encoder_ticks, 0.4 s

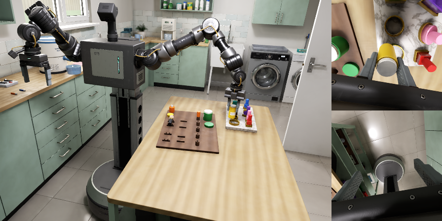R joints 132 -1 -127 67 -75 53 151, 585 -93 324, 0 0 -100, 0 -100 0, 110. L joints 29 129 -91 96 -32 28 62, 40 761 102, 0 0 -100, 18 98 0, 39. Torso joints 727. Base. Camera 1441 753 665, -88 -25 -40, -29 96 3
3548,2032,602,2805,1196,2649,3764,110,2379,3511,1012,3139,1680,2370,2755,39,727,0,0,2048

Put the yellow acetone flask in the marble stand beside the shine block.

3548,2032,602,2804,1196,2649,3763,110,2412,3521,909,3080,1717,2412,2675,1,728,0,0,2048
